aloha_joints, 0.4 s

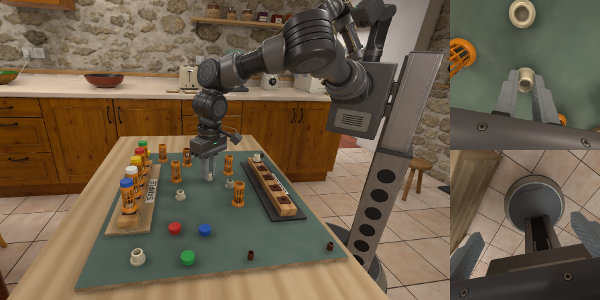R joints 149 3 -96 112 -57 52 -147, 317 15 1144, 0 0 -100, 0 -100 0, 110. L joints -9 110 -14 96 -65 18 94, 340 668 882, 0 0 -100, 8 100 0, 18. Torso joints 647. Base. Camera -49 1160 1222, 52 -76 -38, -82 -58 5
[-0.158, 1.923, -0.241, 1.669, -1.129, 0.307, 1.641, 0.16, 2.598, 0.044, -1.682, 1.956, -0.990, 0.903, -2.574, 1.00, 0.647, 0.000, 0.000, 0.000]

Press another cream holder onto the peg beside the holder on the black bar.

[0.257, 2.030, -0.592, 1.976, -1.116, 0.291, 1.765, 0.00, 2.598, 0.045, -1.683, 1.955, -0.991, 0.903, -2.576, 1.00, 0.646, 0.000, 0.000, 0.000]
